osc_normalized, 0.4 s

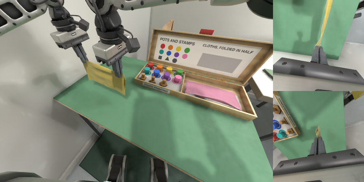R 403 94 177, 8 1 -100, -89 46 -7, 3. L 496 274 177, 3 -8 -100, -89 46 -7, 2. Base. Head 4 47. Camera 120 6 386, 68 5 -73, 7 -100 0

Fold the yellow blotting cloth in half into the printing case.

[0.000, -0.010, 0.142, -0.011, -0.017, 0.000, 1.00, -0.011, -0.013, 0.132, -0.014, -0.017, 0.000, 1.00, 0.000, 0.000, 0.000, 0.000, 0.000]
